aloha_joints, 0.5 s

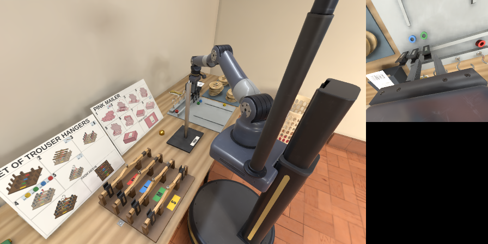R joints 25 75 34 0 71 -41, 654 -275 120, 0 0 -100, -27 96 0, 33. Torso joints 544. Base. Camera -172 708 776, 55 -58 -60, -71 -71 4
[0.435, 1.312, 0.587, 0.004, 1.238, -0.714, 0.30, 0.544, 0.000, 0.000, 0.000]

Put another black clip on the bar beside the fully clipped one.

[0.435, 1.321, 0.603, 0.004, 1.206, -0.706, 0.30, 0.544, 0.000, 0.000, 0.000]
